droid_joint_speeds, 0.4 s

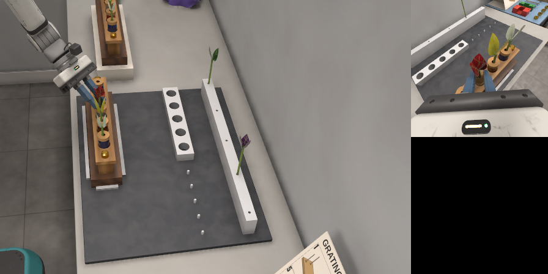R joints -38 27 130 -81 50 151, 499 129 163, 57 -50 -64, -67 -74 -2, 18. Torso joints 562. Base. Camera 480 -999 1154, 21 68 -70, 98 -20 9

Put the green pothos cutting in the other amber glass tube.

[-0.18, -0.04, -0.05, 0.16, 0.05, -0.11, 0.80, 0.000, 0.000, 0.000, 0.000]
